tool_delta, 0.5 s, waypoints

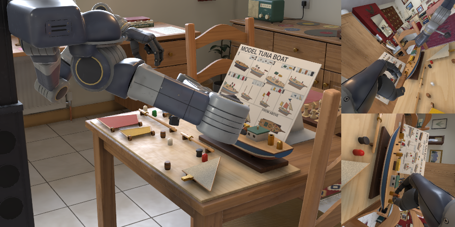R 206 515 1363, 75 64 -17, 23 0 97, 1, tips 15 35 124, 16 58 126, 6 44 67, -10 42 59, -22 40 53. L -69 387 1658, 32 94 -11, -89 34 30, 30, tips 15 -24 124, 24 -70 125, 7 -70 126, -10 -40 66, -21 -39 59. Base. Camera 651, 0 32 95, 100 1 0

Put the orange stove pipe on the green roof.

R470579514523500519499t501506498i500494498m500500500r500499501l501500501 L500499500500500499499t500499500i500500500m500500500r500500500l500500500 B500500500
